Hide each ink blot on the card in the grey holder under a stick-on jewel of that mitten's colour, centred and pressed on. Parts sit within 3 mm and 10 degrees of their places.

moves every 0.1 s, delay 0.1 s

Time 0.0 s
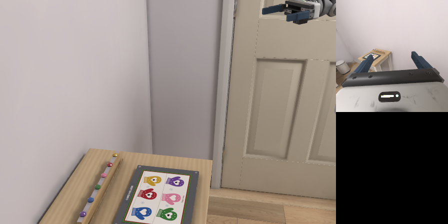C528 R586557521408507461461502592110e646471500

hold
R497500498500499497500
R493501494500498494500
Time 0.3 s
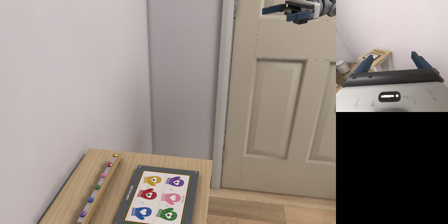C528 R586557521408507461461502592110e646471500

R487503488501497488500
R481505483501497484500
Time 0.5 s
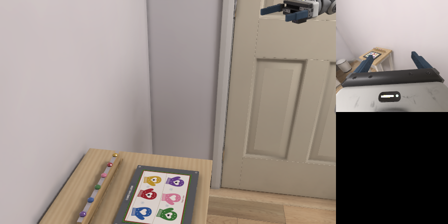C528 R585557520409510460460503592110e646470498

R475507477502495481500
R471508473502494480500
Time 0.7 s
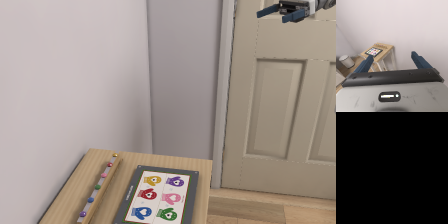C528 R581558517412520458458507591110e644468493

R468509470502494481500
R467510469503494482500
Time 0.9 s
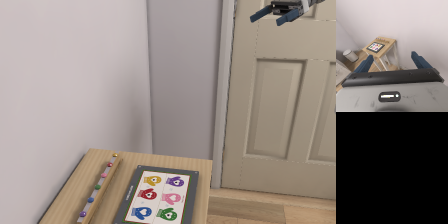C528 R575560512417533455456512589110e641465487

R467511468504494483500
R467511468505495484500
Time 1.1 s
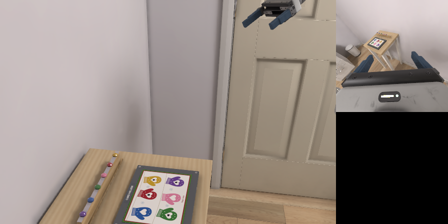C528 R567563504426546451454517587110e639464481

R467511468505497485500
R468512468506498486500
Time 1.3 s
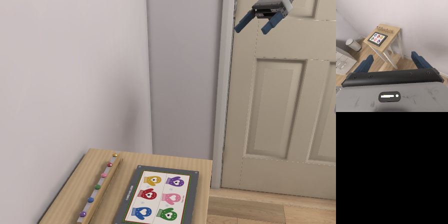C528 R560565497433555451453519586110e636463477

R468512468506499488500
R468513468506499489500
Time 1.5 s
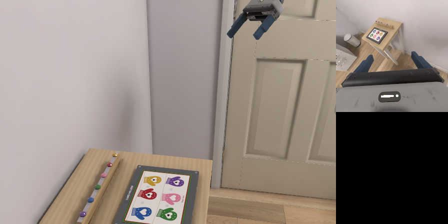C528 R554567491439564452454520586110e634462473

R468513468506500490500
R468514469507502491500
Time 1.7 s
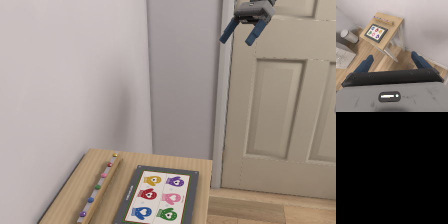C528 R547570485444570455455520587110e631462471

R469513469507503492500
R469513468507503493500
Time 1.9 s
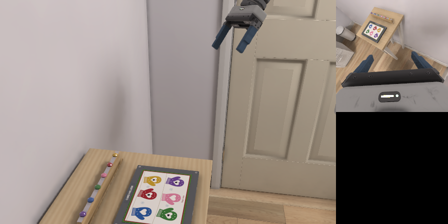C528 R540573479448575459457518589110e628463468

R469514469507504495500
R468515469506505496500
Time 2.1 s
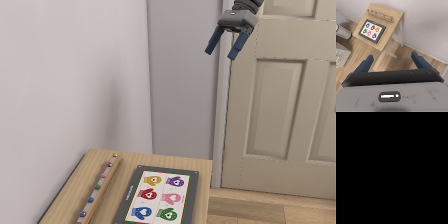C528 R534575472451580464460516590110e624463466

R469515469506506497500
R469515470506507498460
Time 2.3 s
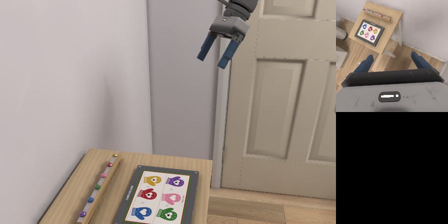C528 R528578466452582469464513592110e620464463

R469516470506507500460
R469516470505508501460
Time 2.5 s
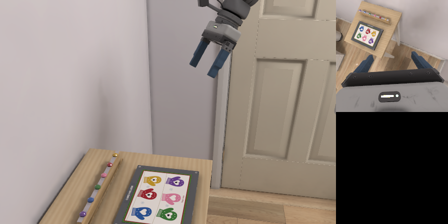C528 R521581460452584475469510594110e615466461

R469517471505508502500
R469516471504509503460
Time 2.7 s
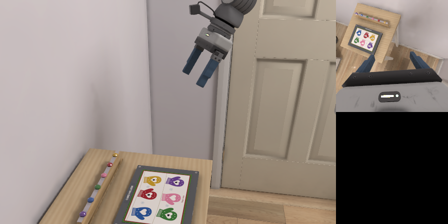C528 R515585454450584481474506596097e610468458

R469517471504509504460
R469518472503510504460
